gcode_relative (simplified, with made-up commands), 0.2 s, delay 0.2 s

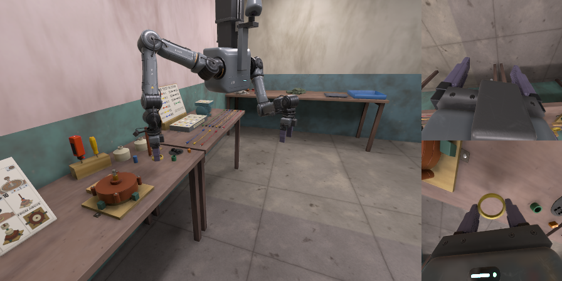R 36 -640 916, 0 0 -100, -84 54 0, 58. L 461 -44 949, 0 0 -100, 7 -100 0, 94. Base. Camera 890 -1097 1374, -65 66 -38, 72 70 -3

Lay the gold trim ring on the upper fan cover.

T1 G91 G1 X6.4 Y-44.3 Z15.5 A0.1 B0.0 C0.6 S48.1
